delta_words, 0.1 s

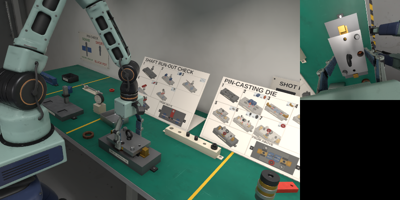R -60 529 770, 0 100 1, -66 1 -76, 99. Base. Camera 601, 2 42 91, 100 -5 0

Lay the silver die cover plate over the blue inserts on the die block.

R down 2 tipaway 0 close 12 B500500500
